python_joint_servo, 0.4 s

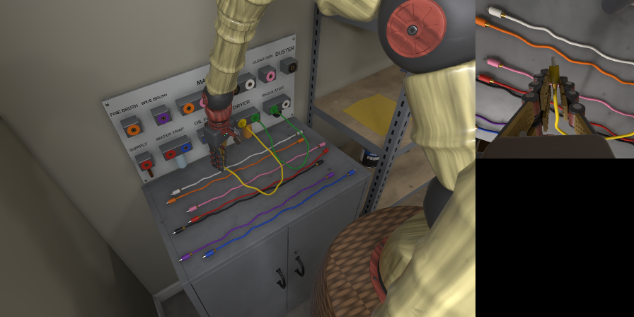R joints -16 32 34 83 9 23 -24, 639 188 127, 12 10 -99, 51 -86 -2, 12. Torso joints 461. Base. Camera -45 309 781, 71 -19 -68, -36 -93 -11
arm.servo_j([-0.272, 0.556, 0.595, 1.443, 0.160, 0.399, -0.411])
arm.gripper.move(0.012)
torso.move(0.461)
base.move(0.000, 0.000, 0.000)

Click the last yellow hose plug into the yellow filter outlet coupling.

arm.servo_j([-0.201, 0.578, 0.546, 1.403, 0.025, 0.450, -0.078])
arm.gripper.move(0.000)
